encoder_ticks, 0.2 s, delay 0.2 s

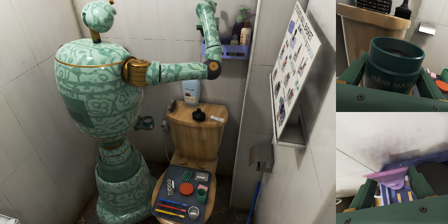R joints 85 54 -36 100 115 -120 -121, 562 -327 785, 61 19 -77, 30 -95 -1, 56. L joints -7 -2 -17 60 138 -65 52, 287 -42 238, 46 -89 0, -89 -46 -1, 76. Torso joints 325. Base. Camera -608 -885 1228, 64 49 -60, 56 -83 -7
3015,2665,1641,3190,3356,685,670,56,1966,2021,1851,2735,3613,1304,2644,76,325,0,0,2048

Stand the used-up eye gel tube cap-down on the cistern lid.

3026,2683,1639,3205,3383,675,683,56,1965,2021,1851,2737,3613,1304,2644,66,325,0,0,2048
